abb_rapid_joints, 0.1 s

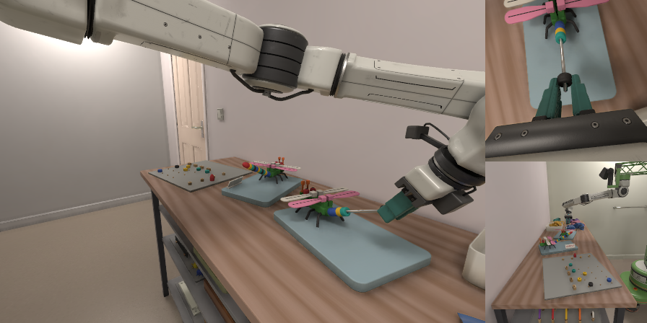R joints -23 81 99 60 -61 -103 47, 904 33 125, -6 60 -80, 99 10 0, 20. Torso joints 516. Base. Camera 516 -267 325, 27 94 -23, 96 -28 -1
MoveAbsJ [-23.0,81.3,99.3,59.7,-60.7,-103.4,46.8], vmax, fine, tool0;
g_MoveTo 20.2;
Set_torso [516.3];
Set_base [0.0,0.0,0.0];

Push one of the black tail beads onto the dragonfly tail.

MoveAbsJ [-22.9,81.3,99.3,59.7,-60.7,-103.5,46.7], vmax, fine, tool0;
g_MoveTo 33.2;
